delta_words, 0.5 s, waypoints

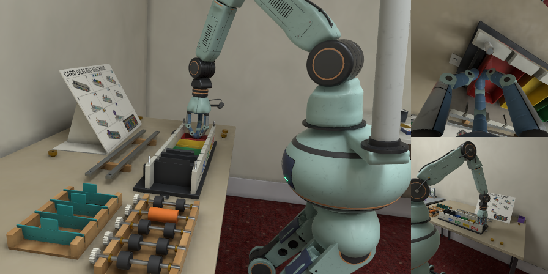R -9 327 1148, -1 100 0, -16 0 -99, 0, tips 0 -9 146, 5 4 146, -5 4 145. Base. Camera 368, 2 28 96, 100 -7 0

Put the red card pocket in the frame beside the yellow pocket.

R right 0 tipaway 0 open 21t500488501i511505500m490505501 B500500500
